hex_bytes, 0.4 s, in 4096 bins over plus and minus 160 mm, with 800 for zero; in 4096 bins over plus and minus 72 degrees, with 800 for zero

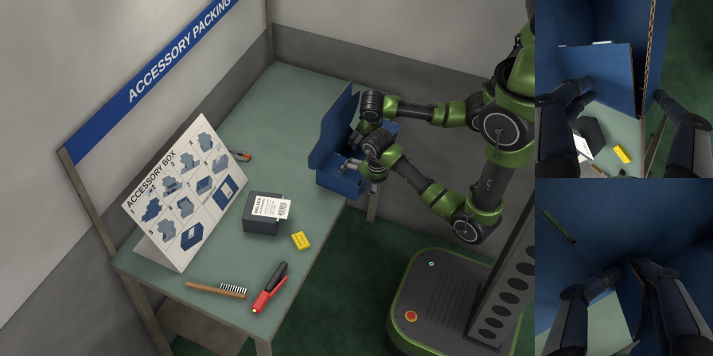R 247 1421 1346, -38 92 -5, -73 -33 -60, 0, tips 0 -9 140, 12 7 145, -12 2 145. L 216 1367 1140, -42 82 39, 64 58 -51, 82, tips 0 50 145, 12 -49 146, -12 -48 147. Base. Camera 2259, -4 76 65, 100 5 0

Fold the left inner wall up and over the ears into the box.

800800800800800800FFF80080080080080080080080080070F85A7FF8CA850B0C75880080080080080F808800800800800800800
